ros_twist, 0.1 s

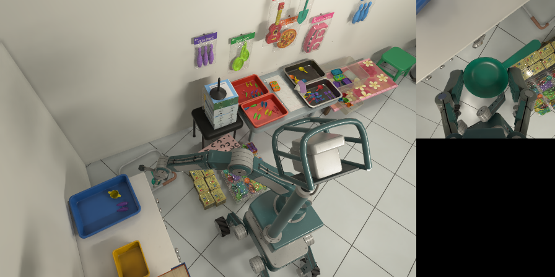R 408 575 894, 17 26 -95, 84 -54 0, 47. Base. Camera -277 642 2307, 48 -25 -84, -42 -91 2

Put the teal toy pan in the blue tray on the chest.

twist: {linear: {x: 0.000, y: 0.000, z: 0.000}, angular: {x: 0.00, y: 0.00, z: 0.00}}
gripper: {position: 0.041}
cmd_vel: {linear: {x: 0.000, y: 0.270}, angular: {z: 0.00}}
